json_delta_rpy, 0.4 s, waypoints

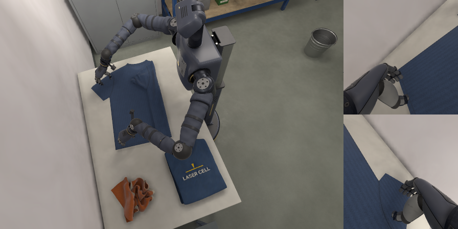R 619 -255 875, -7 -3 -100, 93 36 -8, 55, tips 15 12 124, 21 82 125, 4 82 125, -12 83 122, -28 85 109. L 547 228 871, -8 0 -100, -99 6 8, 45, tips 15 -17 124, 21 -77 125, 4 -77 125, -13 -78 122, -28 -80 110. Base. Camera 362 736 2113, -9 -42 -90, -96 28 -4

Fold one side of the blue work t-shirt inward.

{"right": {"position": {"x": 65.5, "y": -1.5, "z": -32.8}, "rotation": {"roll": 1.4, "pitch": -3.8, "yaw": 4.5}, "grip": 0.58, "thumb": {"thumb_x": 0.1, "thumb_y": -0.2, "thumb_z": 0.0}, "index": {"index_x": -0.1, "index_y": -0.4, "index_z": 0.0}, "middle": {"middle_x": 0.1, "middle_y": -0.5, "middle_z": 0.0}, "ring": {"ring_x": 0.0, "ring_y": 0.2, "ring_z": 0.0}, "little": {"little_x": 0.1, "little_y": -0.4, "little_z": -0.3}}, "left": {"position": {"x": 61.7, "y": -6.4, "z": -29.1}, "rotation": {"roll": -0.1, "pitch": -4.4, "yaw": -0.1}, "thumb": {"thumb_x": 0.1, "thumb_y": -0.4, "thumb_z": 0.0}, "index": {"index_x": 0.0, "index_y": -0.3, "index_z": 0.0}, "middle": {"middle_x": 0.0, "middle_y": 0.2, "middle_z": 0.0}, "ring": {"ring_x": 0.0, "ring_y": 0.1, "ring_z": 0.0}, "little": {"little_x": 0.0, "little_y": -0.3, "little_z": 0.0}}}
